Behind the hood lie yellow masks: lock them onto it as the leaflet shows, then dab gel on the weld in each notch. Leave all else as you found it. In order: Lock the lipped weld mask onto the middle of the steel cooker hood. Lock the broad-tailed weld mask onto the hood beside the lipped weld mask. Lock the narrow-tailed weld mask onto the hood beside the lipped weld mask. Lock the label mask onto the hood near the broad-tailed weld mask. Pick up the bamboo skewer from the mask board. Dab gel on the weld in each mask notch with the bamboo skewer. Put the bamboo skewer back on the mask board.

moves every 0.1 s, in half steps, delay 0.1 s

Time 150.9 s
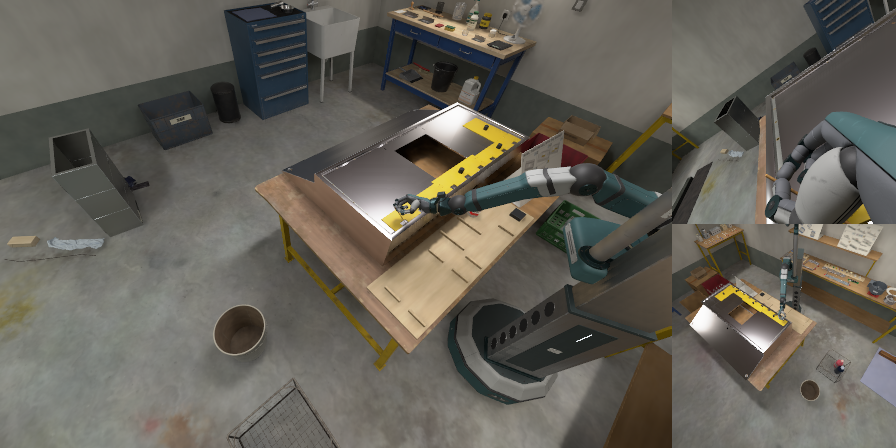C550 R570703438412530463469522592000t517538606i519551608m507544569e695632410

R500500500
hold
R500502500
hold
hold
R502500499
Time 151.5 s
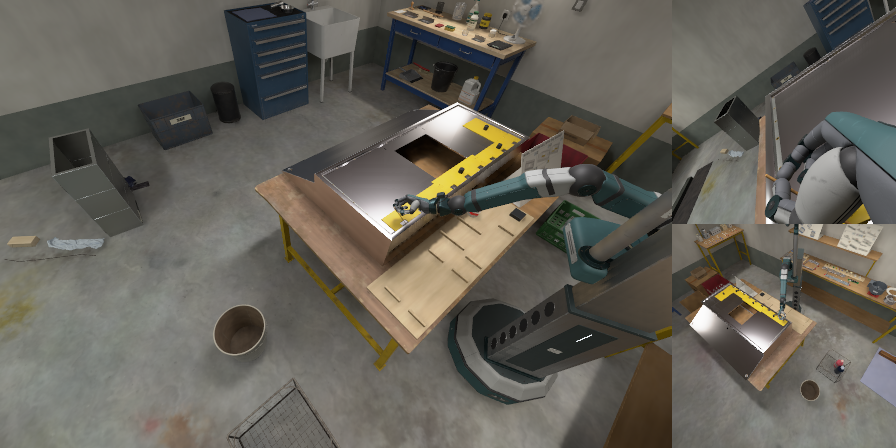C550 R570704438412530463469522592000t517538606i519551608m507544569e695633410

hold
hold
hold
R499488503
R499474509500502500500
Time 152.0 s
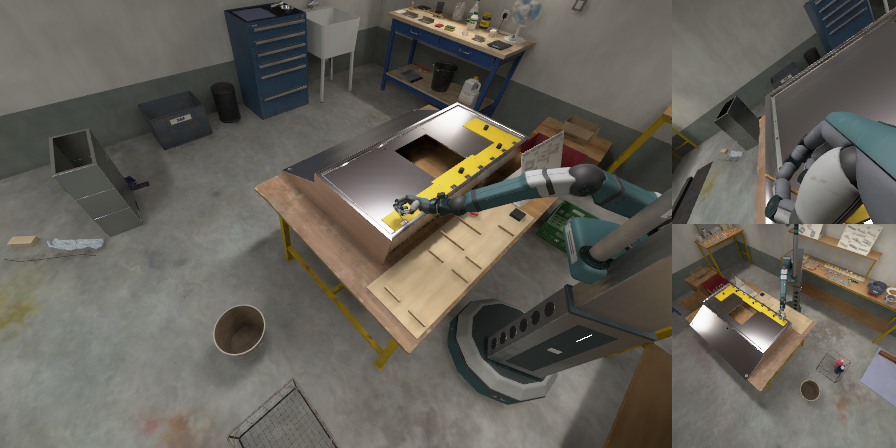C550 R570703438412530463469522592000t517538606i519551608m507544569e695633410

R515468526500504500500
R538470545500508500500
R562484563500512500500
R578500570500514500500
R580506569500514500500
